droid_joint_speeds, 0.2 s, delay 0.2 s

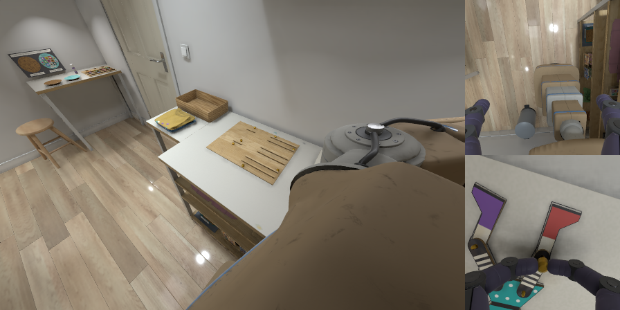R joints 77 139 -117 116 -53 -5 45, -40 -574 32, 0 0 -100, 96 29 0, 8, tips 0 -12 129, 0 12 130. L joints 155 -1 -137 81 -58 70 -106, 384 142 410, 0 0 -100, 0 -100 0, 126, tips 0 75 146, 0 -74 147. Torso joints 511. Base. Head -50 45. Camera 70 -65 583, 45 -54 -71, -77 -64 0

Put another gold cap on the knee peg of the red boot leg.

[0.05, -0.05, -0.10, -0.08, 0.04, 0.00, -0.03, 1.00, 0.000, 0.000, 0.000, 0.000, 0.000, 0.000, 0.00, 0.00, 0.00, 0.00, 0.00, 0.00, 0.00, 0.00, 0.000, 0.000, 0.000, 0.000, 0.000, 0.000, 0.000, 0.000, 0.000, 0.00, 0.00, 0.00]
